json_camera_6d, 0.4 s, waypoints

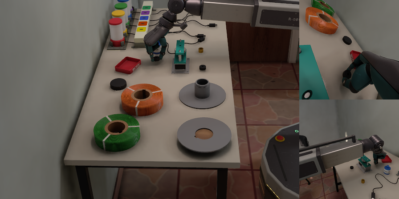R 26 -172 1859, 6 82 56, -91 29 -31, 4, tips 16 28 121, 16 63 122, 7 32 70, -8 29 64, -17 31 56. Base. Camera 954, -6 -82 -57
{"arm": {"position": [0.026, -0.172, 1.859], "rotation": [0.420, 0.491, -0.764, -0.905, 0.286, -0.313], "gripper": 0.004, "thumb": [0.016, 0.028, 0.121], "index": [0.016, 0.063, 0.122], "middle": [0.007, 0.032, 0.070], "ring": [-0.008, 0.029, 0.064], "little": [-0.017, 0.031, 0.056]}, "base": [0.000, 0.000, 0.000]}

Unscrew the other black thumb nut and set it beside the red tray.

{"arm": {"position": [0.027, -0.159, 1.868], "rotation": [0.409, 0.498, -0.764, -0.910, 0.278, -0.307], "gripper": 0.000, "thumb": [0.017, 0.045, 0.116], "index": [0.019, 0.046, 0.117], "middle": [0.007, 0.033, 0.069], "ring": [-0.008, 0.029, 0.063], "little": [-0.017, 0.031, 0.057]}, "base": [0.000, 0.000, 0.000]}
